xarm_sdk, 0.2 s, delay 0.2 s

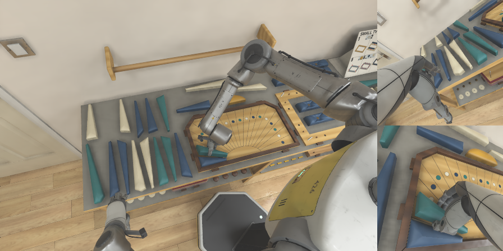R 440 -79 863, -21 36 -91, 51 -76 -41, 32, tips 14 25 134, 25 74 135, 7 73 136, -11 72 132. L 481 399 973, 0 0 -100, -91 42 0, 104, tips 9 10 133, 25 -112 135, 6 -113 135, -11 -113 131. Base. Camera 279 302 1839, 31 -37 -88, -71 -70 4
right.set_servo_cartesian([440.2, -79.4, 862.8, -155.7, -1.6, 33.4])
right.set_gripper_position(262)
right.move_thumb(14.4, 25.2, 133.9)
right.move_index(24.6, 74.0, 135.1)
right.move_middle(6.7, 72.8, 135.6)
right.move_ring(-11.1, 72.3, 131.6)
left.set_servo_cartesian([481.1, 399.0, 973.3, -179.8, -0.1, -115.1])
left.set_gripper_position(850)
left.move_thumb(8.8, 9.9, 133.1)
left.move_index(24.9, -112.4, 134.9)
left.move_middle(6.5, -112.6, 135.3)
left.move_ring(-11.4, -113.2, 131.3)
base.move(0.0, 0.0, 0.0)

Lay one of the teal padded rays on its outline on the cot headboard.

right.set_servo_cartesian([440.6, -78.2, 860.1, -155.8, -1.7, 33.3])
right.set_gripper_position(282)
right.move_thumb(14.2, 23.9, 133.1)
right.move_index(24.6, 75.0, 135.0)
right.move_middle(6.7, 73.8, 135.6)
right.move_ring(-11.1, 74.7, 131.2)
left.set_servo_cartesian([480.9, 398.9, 973.3, -179.8, -0.1, -115.1])
left.move_middle(6.5, -112.5, 135.3)
base.move(0.1, -0.2, 0.0)
